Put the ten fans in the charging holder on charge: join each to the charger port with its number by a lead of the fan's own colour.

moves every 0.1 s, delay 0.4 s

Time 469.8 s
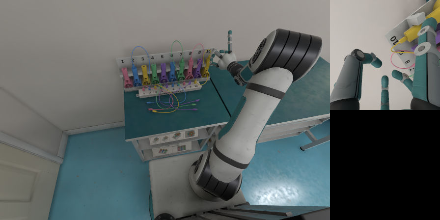C556 R581622439466504594406501466033t500475633i609465633m514520633r486520632l387463629e568548317 E490556

hold
hold
R496502491494506503500t500503500m498497500r502497500
R491506483487514506500t500505500m497496500r503496500
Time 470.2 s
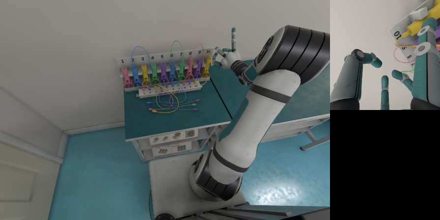C556 R582618435466504594406501466033t500475633i609465633m514520633r486520632l387463629e567545313 E490556

R485508473481520510500m497496500r503496500
R482513467476524513500t500501499m499498499r501499499
R481515463474525515500t500505497i502499499m497495497r503496497l502501502
R481515463475524516500t500500499i504499496m499499500r500499500l501500500
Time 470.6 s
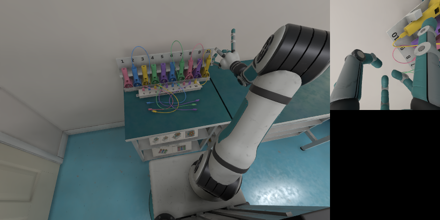C556 R581620433472509596404495472030t500477633i609465633m514519633r486519633l387463629e566543311 E490556

R485512471480519514500t500503499i502499498m498497499r502497499l501500501
R490509480486513510500t500505497i496501503m497496497r503496497l504501504
R493507485488511509500t500499501i501500499m500501500r500501500l499500499
R493506486489510509500t500498503m502503502r499502502
